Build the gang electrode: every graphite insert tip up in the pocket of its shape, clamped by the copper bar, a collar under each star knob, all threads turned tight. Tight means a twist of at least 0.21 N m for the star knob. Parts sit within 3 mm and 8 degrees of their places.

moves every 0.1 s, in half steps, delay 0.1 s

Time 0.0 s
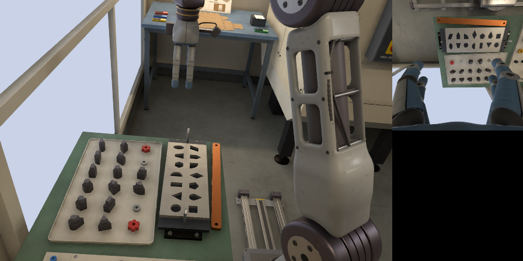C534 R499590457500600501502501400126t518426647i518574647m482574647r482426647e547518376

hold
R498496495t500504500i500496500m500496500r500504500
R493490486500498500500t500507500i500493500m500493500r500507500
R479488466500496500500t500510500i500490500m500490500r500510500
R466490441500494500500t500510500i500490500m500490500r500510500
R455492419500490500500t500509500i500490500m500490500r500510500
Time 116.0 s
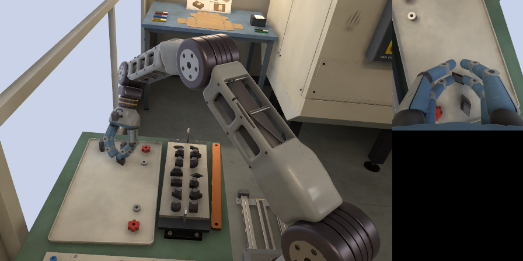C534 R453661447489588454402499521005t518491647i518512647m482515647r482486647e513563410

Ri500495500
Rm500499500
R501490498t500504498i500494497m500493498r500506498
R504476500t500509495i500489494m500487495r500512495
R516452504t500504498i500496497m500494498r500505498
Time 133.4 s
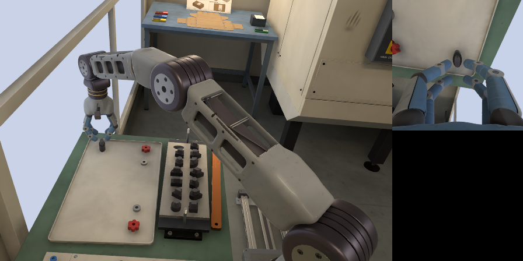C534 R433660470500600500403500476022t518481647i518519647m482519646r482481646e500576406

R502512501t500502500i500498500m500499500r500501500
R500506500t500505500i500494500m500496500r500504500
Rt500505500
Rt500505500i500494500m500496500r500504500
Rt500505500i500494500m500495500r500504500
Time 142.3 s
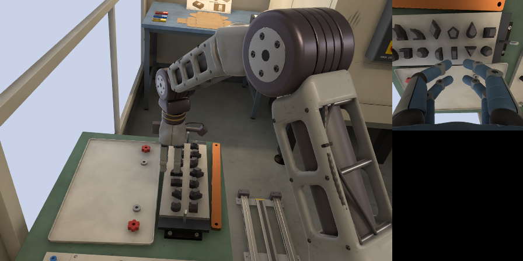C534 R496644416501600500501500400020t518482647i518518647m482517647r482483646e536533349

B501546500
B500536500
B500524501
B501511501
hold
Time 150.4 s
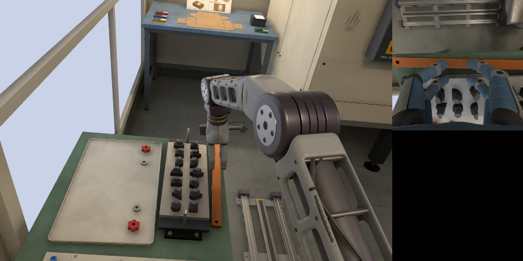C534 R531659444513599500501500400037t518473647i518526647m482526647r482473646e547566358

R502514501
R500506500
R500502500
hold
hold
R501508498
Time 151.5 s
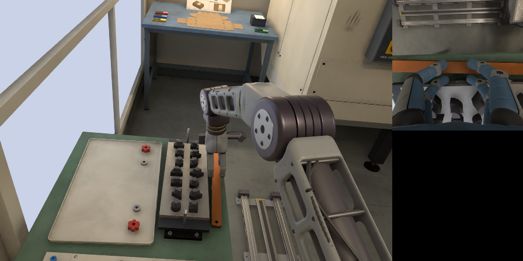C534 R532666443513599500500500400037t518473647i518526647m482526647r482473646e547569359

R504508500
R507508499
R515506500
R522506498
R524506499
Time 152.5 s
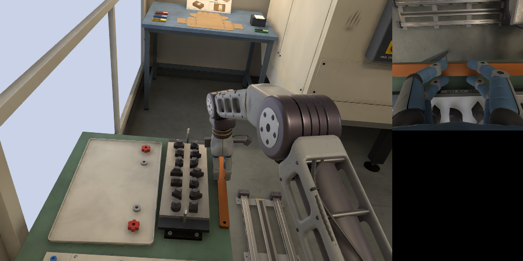C534 R536668443513599500500500400036t518474646i518526646m482526646r482473646e549568359

R502496501
R500488500
R498486499500510500500
R501490498500524500500i500499500m500501500
R502494496501546503500m500501500
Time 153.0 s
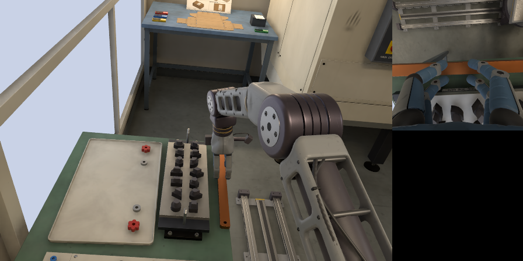C534 R536666443513599500495500400038t518473646i518528647m482527647r482473646e549567359

R502492494502566505500m500499500
R503492493501578507500m500499500
R505494493501584507500
R506496492504586506500
R504496491505586504500
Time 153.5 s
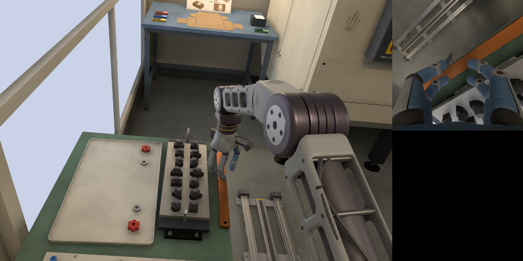C534 R537664441506600495436500423037t518473646i518527647m482526647r482473646e552567359

R504496491505586504500
R503498493507584505500
R503500493506574502500
R502502494504560500500
R502502496504542500500
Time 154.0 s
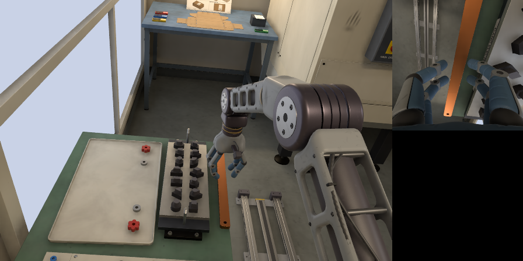C534 R538664439500600498401500484037t518473646i518527647m482526647r482473646e554561357

R502502496502526501500
R500502500502512501500
R500504500500504500500
hold
hold
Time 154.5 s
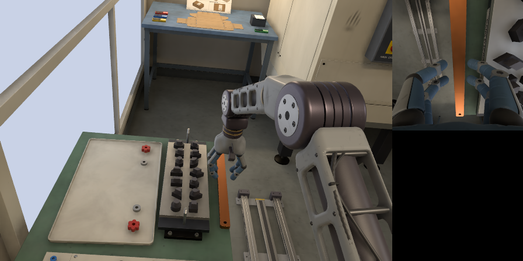C534 R538664439500600500400500501037t518473646i518527647m482526647r482473646e554560356

hold
R500506500
R500512500
R501520498
R501524498500502500500
R500522500
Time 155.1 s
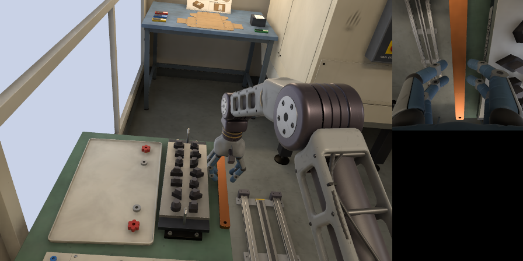C534 R538667439500600500400500501037t518473646i518527647m482526647r482473646e554561357

R500514500
R500506500
hold
Rt500501500i500497500m500498500r500501500
Rt500505500i500494500m500495500r500504500
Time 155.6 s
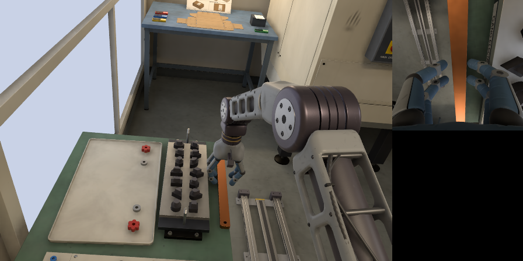C534 R538670439500600500400500502037t518473646i518527647m482526647r482473646e554563357

Rm500495500
Rt500505500i500497500m500499500r500504500
Rt500505500i500500499r500504500
Rt500505500i500500499r500504500
Rt500505500r500504500
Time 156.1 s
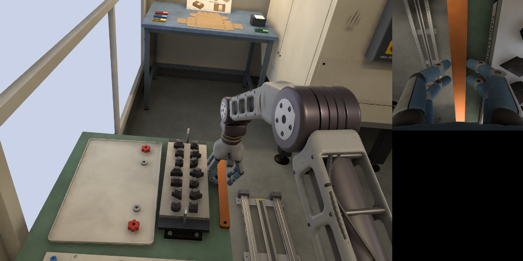C534 R538670439500600500400500502028t518480646i518524647m482524647r482478646e554563357

Rt500505500r500504500
Rt500499500r500504500
Rt500499500i500499500r500504500
Rr500504501
Rt500507498i500491498m500491498r500508498
Rt500519492i500474490m500474490r500524488
Rt500528485i500460479m500460479r500537476
Rt500530483i500457476m500457476r500541473
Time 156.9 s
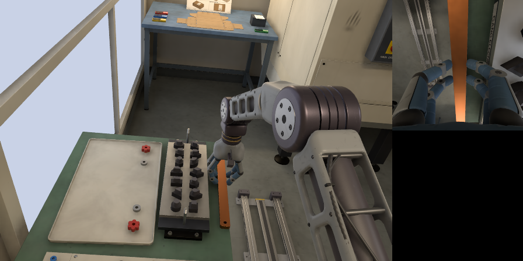C534 R538670439500600500400500502023t518484646i518523647m482523647r482484647e554563357

R500496500r500539474
R500492500
R500484500
R499474502
R499454502
R499436502
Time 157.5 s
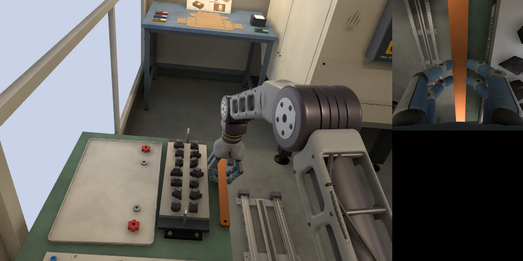C534 R538668439500600500400500502021t518485646i518522646m482523646r482485646e554562357

R500416500
R498410499
R492412499
R481422499
R460444492500498500500
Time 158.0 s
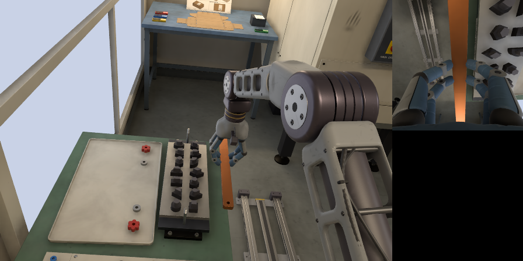C534 R537649439500600500400500502021t518485646i518522646m482523646r482485646e555554352

R438464488
R424484484
R424490484499498502500
R426494485
R433496485500498500500
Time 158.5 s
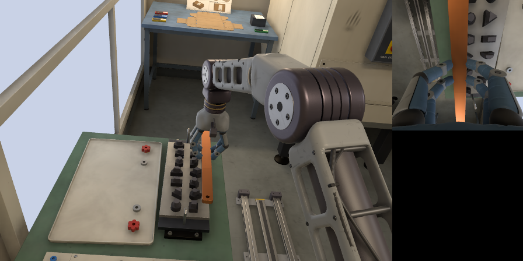C534 R520643435500600500400500500021t518485646i518522646m482523646r482485646e547552349

R444498488
R458502491
R476506495
R490506498
R498504499
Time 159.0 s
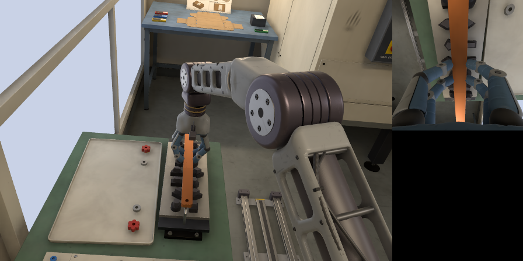C534 R509645433500600500400500500021t518485646i518522646m482523646r482485646e541554349

R498502499
hold
R500496500
hold
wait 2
R503498499
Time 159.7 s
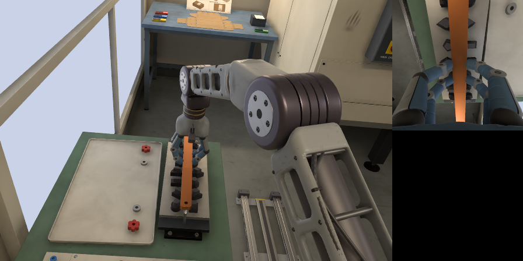C534 R508647433500600500400500500021t518485646i518522646m482523646r482485646e540555349

R503502499
R501502498
R500500500
R503498499i500458476m500458476r500539476
R504496500
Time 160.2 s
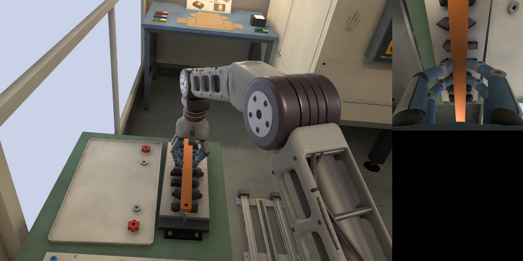C534 R509649433500600500400500500021t518485646i518522646m482523646r482485646e540556349

R504494500
R502494501
R498494499
R494496500
R494496500
R498496499
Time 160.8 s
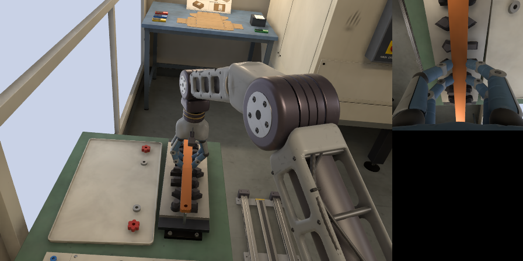C534 R508650433500600500400500500021t518485646i518522646m482522646r482485646e540556350

R500496500
R503500499
R502508501
R502514501
R502518501
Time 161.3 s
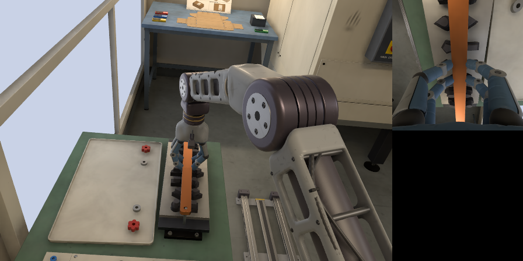C534 R509652433500600500400500499021t518485646i518522646m482522646r482485646e540557350

R501516498
R501512498
R500508500
R500504500
R500500500
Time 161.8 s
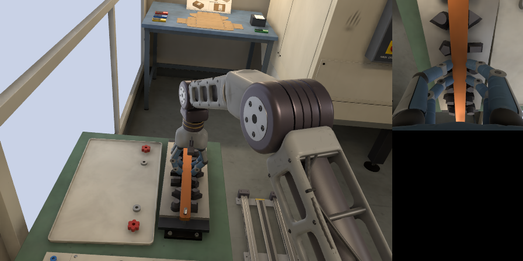C534 R509658433500600500400500500021t518485646i518522646m482522646r482485646e540559351

hold
R500494500
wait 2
R500500500t500515493i500477491m500476491r500521490
Rt500501500i500499500m500499500r500501500
Rt500499500i500501500m500501500r500499500
hold
Rt500500499
Rt500500499i500500499m500500499r500500499
Rt500495500i500504500m500504500r500496500
Rt500488500i500509500m500509500r500488500
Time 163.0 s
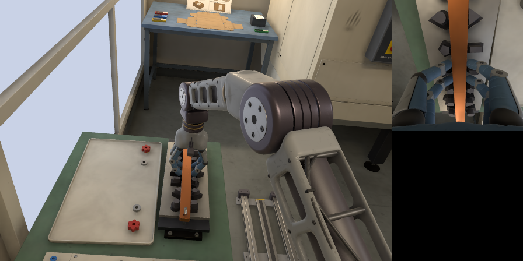C534 R509658433500600500400500500026t518482646i518525646m482525646r482483646e539559351

Rt500488500i500510500m500510500r500487500
Rt500493500i500505500m500505500r500491500
Ri500501500m500501500
Ri500498500m500498500
Ri500497500m500497500
Ri500497500m500497500
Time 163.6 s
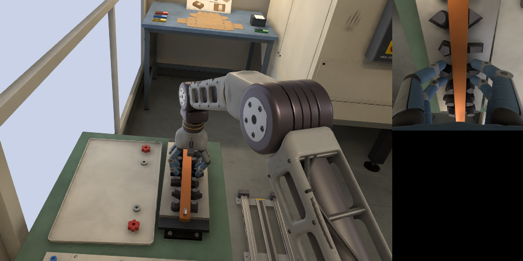C534 R509658433500600500400500500046t518471646i518532646m482533646r482470646e539559351

hold
R501498498
R500488500
R500476500
R495458496
R485438485
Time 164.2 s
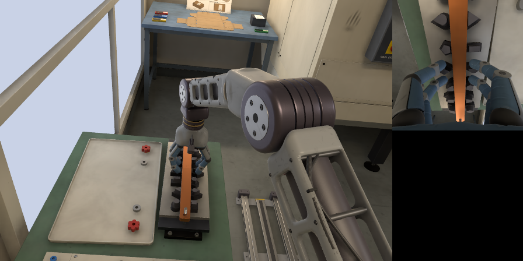C534 R509655432500600500400500500043t518471646i518530646m482530646r482470646e540558351

R470436473
R458460461
R458484461
R469494470
R483496484
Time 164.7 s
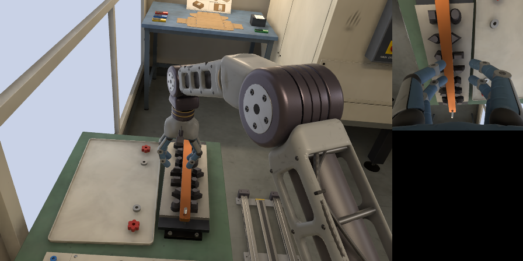C534 R501645425500600500400500499043t518471646i518530646m482530646r482470646e537550344

hold
hold
hold
Rt500498501i500502501m500502501r500498501
Rt500487504i500512503m500512503r500487503
Rt500471504i500528503m500528503r500472503
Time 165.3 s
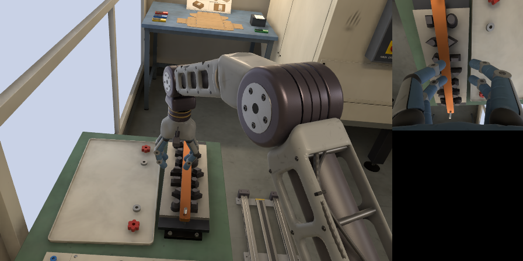C534 R499644423500600500400500500046t518469647i518531647m482531647r482469647e536549343

Rt500464500i500535500m500535500r500464500
Rt500470497i500533497m500532497r500468497
Rt500482497
Rt500491498
Ri500503499
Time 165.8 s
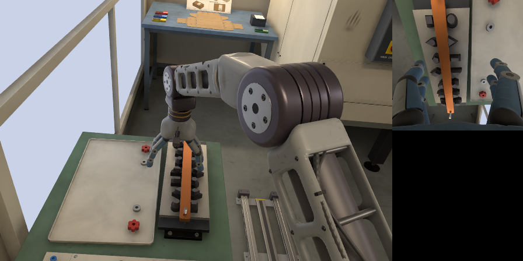C534 R499644423500600500400500500126t518427647i518573647m482572647r482428647e536549343

Rt500500499
Rm500501500r500499500 B500495500
B499484500
B499469501
B500455501
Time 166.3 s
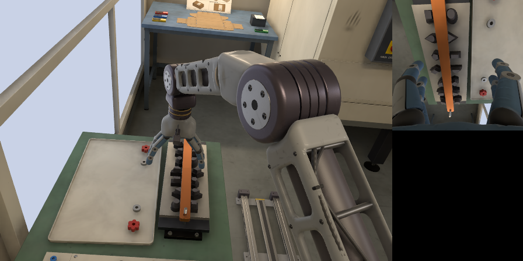C534 R499644427500600500400500500126t518427646i518574646m482574646r482426647e536549345

B499445501
R500500500 B498442501
B499446501
B500456501
B500470501
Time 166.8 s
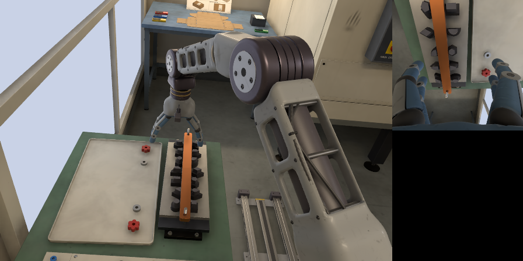C534 R498644454500600500400500499126t518427646i518574646m482574647r482426647e536549372

B499487501
hold
hold
hold
hold
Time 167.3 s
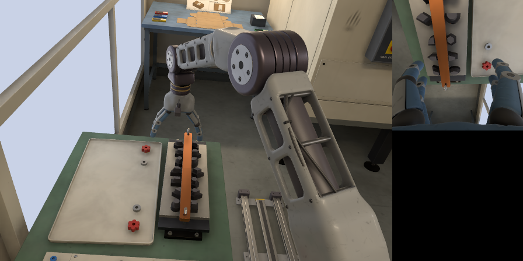C534 R498644459500600500400500499126t518427646i518574646m482574647r482426647e536549379

hold
R496494490t500504500i500496500m500497500r500503500
R491488475498498499500t500507500i500493500m500493500r500507500
R481486447496496500500t500510500i500490500m500490500r500510500
R472490421496494500500t500511500i500490500m500490500r500510500
R464492403494492500500t500509500i500490500m500490500r500510500
